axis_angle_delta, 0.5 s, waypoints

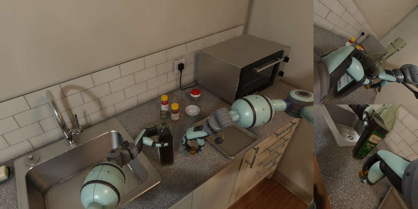R 532 -50 977, -1 0 -100, 82 57 -1, 25, tips 15 27 124, 24 67 125, 6 67 125, -10 41 58. L 594 54 1067, -47 -87 -16, -88 47 0, 57, tips 16 -10 124, 21 -82 125, 4 -82 125, -13 -82 122. Camera 107 365 1678, 69 -40 -61, -54 -84 -6

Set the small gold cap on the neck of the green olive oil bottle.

right position: 0.5 0.8 12.0; rotation: -0.11 0.97 0.22 0.1; gripper: 1.0; thumb: 0.2 1.9 -0.5; index: -0.2 -1.1 -0.3; middle: 0.0 -0.8 -0.3; ring: 0.0 0.1 -0.2
left position: 0.0 0.1 0.0; gripper: 4.2; thumb: 0.1 -2.0 -0.2; index: 0.0 1.0 -0.1; middle: 0.0 0.6 -0.1; ring: 0.0 0.2 0.0
